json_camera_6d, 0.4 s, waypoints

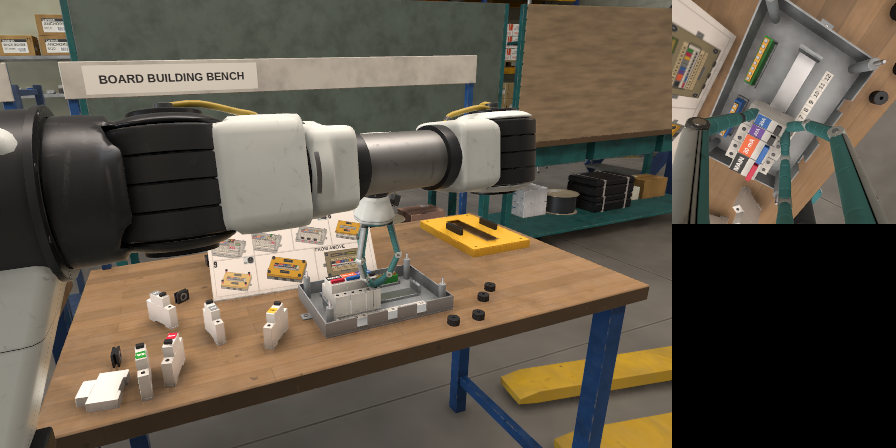R 83 128 1002, 2 94 35, 36 32 -88, 28, tips 0 -48 200, 5 4 198, -4 4 198. Base. Camera 497, -3 -95 -30
{"arm": {"position": [0.083, 0.128, 1.002], "rotation": [0.933, -0.142, 0.330, 0.359, 0.322, -0.876], "gripper": 0.028, "thumb": [0.000, -0.048, 0.200], "index": [0.005, 0.004, 0.198], "middle": [-0.004, 0.004, 0.198]}, "base": [0.000, 0.000, 0.000]}

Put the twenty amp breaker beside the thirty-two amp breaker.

{"arm": {"position": [0.084, 0.135, 1.003], "rotation": [0.932, -0.142, 0.333, 0.361, 0.297, -0.884], "gripper": 0.014, "thumb": [0.000, -0.020, 0.197], "index": [-0.007, -0.006, 0.195], "middle": [0.000, -0.006, 0.197]}, "base": [0.000, 0.000, 0.000]}
